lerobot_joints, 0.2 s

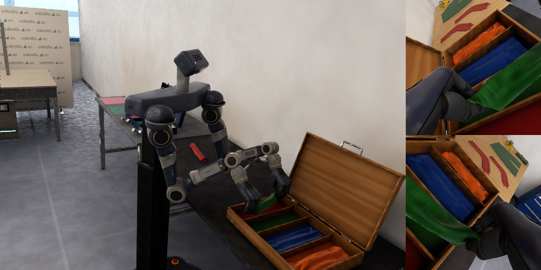R joints -47 21 16 104 -28 -93 31, 465 -30 996, 0 2 -100, 99 -16 0, 1, tips 12 35 125, 21 50 125, 4 52 126, -12 47 122, -27 49 109. L joints 25 25 -28 100 23 -86 -12, 518 163 996, -1 -1 -100, -92 40 0, 0, tips 19 -36 126, 21 -52 126, 3 -48 126, -12 -47 122, -27 -48 109. Torso joints 687. Base. Camera 919 -1212 1799, -49 80 -35, 83 55 8
{"right_j1.pos": -46.8, "right_j2.pos": 21.2, "right_j3.pos": 15.8, "right_j4.pos": 103.7, "right_j5.pos": -27.6, "right_j6.pos": -92.6, "right_j7.pos": 31.1, "right_grip.pos": 1, "right_thumb_x.pos": 11.7, "right_thumb_y.pos": 34.9, "right_thumb_z.pos": 125.0, "right_index_x.pos": 21.1, "right_index_y.pos": 49.9, "right_index_z.pos": 125.4, "right_middle_x.pos": 3.8, "right_middle_y.pos": 51.8, "right_middle_z.pos": 126.1, "right_ring_x.pos": -12.2, "right_ring_y.pos": 47.1, "right_ring_z.pos": 121.7, "right_little_x.pos": -27.1, "right_little_y.pos": 48.7, "right_little_z.pos": 109.4, "left_j1.pos": 24.7, "left_j2.pos": 25.4, "left_j3.pos": -28.2, "left_j4.pos": 100.2, "left_j5.pos": 23.3, "left_j6.pos": -86.2, "left_j7.pos": -12.0, "left_grip.pos": 0, "left_thumb_x.pos": 19.2, "left_thumb_y.pos": -35.8, "left_thumb_z.pos": 126.0, "left_index_x.pos": 20.6, "left_index_y.pos": -52.5, "left_index_z.pos": 126.2, "left_middle_x.pos": 3.0, "left_middle_y.pos": -48.2, "left_middle_z.pos": 125.6, "left_ring_x.pos": -12.2, "left_ring_y.pos": -47.0, "left_ring_z.pos": 121.7, "left_little_x.pos": -27.1, "left_little_y.pos": -48.4, "left_little_z.pos": 109.4, "t1.pos": 686.6, "forward.pos": 0.0, "left.pos": 0.0, "turn_left.pos": 0.0}

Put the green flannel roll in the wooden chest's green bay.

{"right_j1.pos": -48.0, "right_j2.pos": 24.3, "right_j3.pos": 15.3, "right_j4.pos": 100.0, "right_j5.pos": -29.7, "right_j6.pos": -94.6, "right_j7.pos": 35.1, "right_grip.pos": 0, "right_thumb_x.pos": 17.6, "right_thumb_y.pos": 62.1, "right_thumb_z.pos": 114.4, "right_index_x.pos": 19.5, "right_index_y.pos": 35.8, "right_index_z.pos": 119.4, "right_middle_x.pos": 4.5, "right_middle_y.pos": 44.3, "right_middle_z.pos": 122.1, "right_ring_x.pos": -12.2, "right_ring_y.pos": 47.3, "right_ring_z.pos": 121.7, "right_little_x.pos": -27.1, "right_little_y.pos": 49.4, "right_little_z.pos": 109.4, "left_j1.pos": 25.7, "left_j2.pos": 28.9, "left_j3.pos": -27.2, "left_j4.pos": 95.4, "left_j5.pos": 27.3, "left_j6.pos": -86.7, "left_j7.pos": -16.6, "left_grip.pos": 0, "left_thumb_x.pos": 17.7, "left_thumb_y.pos": -64.5, "left_thumb_z.pos": 114.4, "left_index_x.pos": 19.5, "left_index_y.pos": -35.3, "left_index_z.pos": 119.5, "left_middle_x.pos": 4.4, "left_middle_y.pos": -41.3, "left_middle_z.pos": 122.1, "left_ring_x.pos": -12.2, "left_ring_y.pos": -47.2, "left_ring_z.pos": 121.7, "left_little_x.pos": -27.5, "left_little_y.pos": -49.2, "left_little_z.pos": 109.4, "t1.pos": 686.8, "forward.pos": 0.0, "left.pos": 0.0, "turn_left.pos": 0.0}
